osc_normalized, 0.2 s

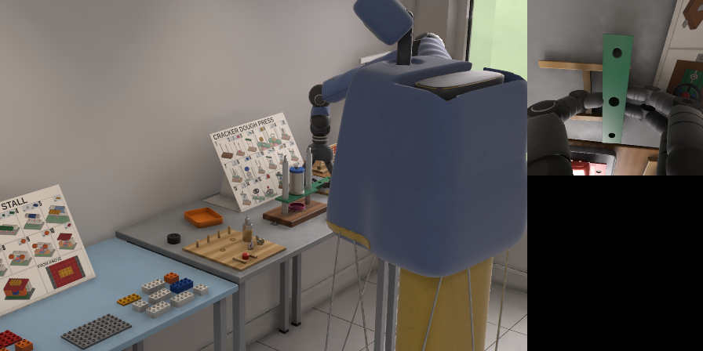R 790 -449 751, -1 0 -100, 98 21 -1, 28, tips 0 -27 158, 15 24 159, -15 24 159. Base. Camera -1339 1729 1815, 71 -63 -32, -66 -75 0

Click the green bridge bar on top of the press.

[-0.008, 0.015, 0.140, 0.002, 0.002, 0.042, 0.82, 0.000, 0.000, 0.000, 0.000, 0.000, 0.000, 0.000, 0.000, 0.000, 0.000, 0.000, 0.000]
